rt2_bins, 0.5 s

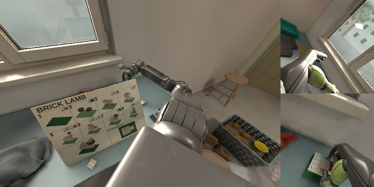R 477 -515 819, 16 29 -94, 83 -56 -2, 25, tips 15 19 108, 17 73 108, 7 45 64, -10 42 56, -22 41 51. L 511 202 1087, 62 -77 -12, -78 -62 -2, 96, tips 15 12 123, 21 -106 124, 4 -106 125, -13 -107 122, -28 -104 102. Head -59 44. Camera 64 -72 1281, 37 -62 -70, -86 -52 0

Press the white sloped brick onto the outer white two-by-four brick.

0 48 126 137 154 106 102 176 129 128 128 128 128 128 128 127 133 128 127 132 128 128 132 128 128 128 128 128 128 0 128 128 128 128 128 128 128 128 128 128 128 128 128 128 128 128 128
